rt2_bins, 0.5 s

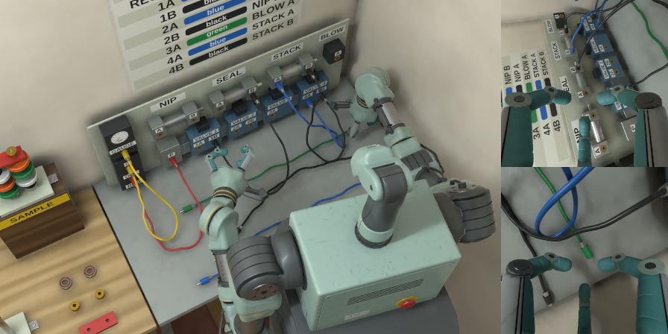R 598 -257 46, 12 -2 -99, 70 -71 10, 42, tips 0 -29 133, 25 15 132, -25 15 132. L 475 149 249, 88 -40 -26, -37 -20 -91, 42, tips 0 29 133, 25 -15 133, -25 -14 133. Base. Camera -439 353 1761, 49 -13 -86, -26 -96 -1

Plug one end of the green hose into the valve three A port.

0 129 128 124 128 128 128 180 128 128 128 128 128 128 128 128 128 128 128 128 128 128 128 180 128 128 128 128 128 128 128 128 128 128 128 128
